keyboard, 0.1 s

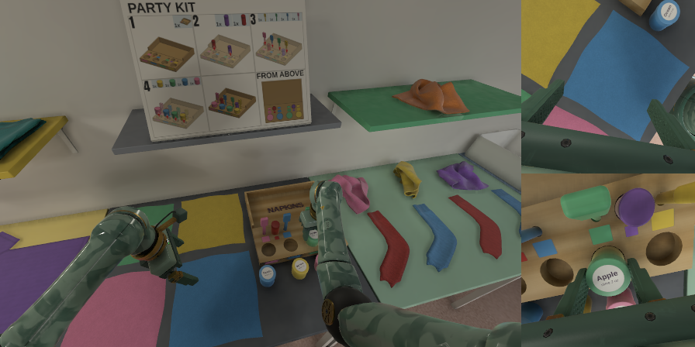R 184 643 395, 0 100 0, 98 0 21, 50. L -198 538 255, 29 94 18, 53 -1 -85, 110. Base. Head -12 42. Camera 709, 0 67 74, 100 0 0

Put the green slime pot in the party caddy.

R> f3 x10
